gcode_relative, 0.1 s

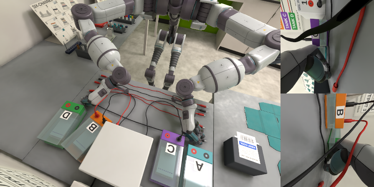R 853 -305 16, -1 -82 -57, 100 -5 6, 1, tips 21 43 153, 24 75 154, 8 54 93. L 858 326 16, 20 80 -57, -98 20 -6, 6, tips 20 -39 153, 24 -76 155, 9 -54 92. Base. Camera 1173 101 632, -60 -17 -78, -33 94 4

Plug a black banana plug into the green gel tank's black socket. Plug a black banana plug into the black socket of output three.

T1 G91 G1 X0.0 Y0.0 Z0.0 A0.0 B0.0 C0.0 S5.8
T2 G91 G1 X0.0 Y0.0 Z0.0 A0.0 B0.0 C0.0 S3.1
T2 M100 (thumb) -1.2 6.3 1.6
T2 M100 (index) -1.3 -9.1 2.5
T2 M100 (middle) -0.6 0.1 1.3
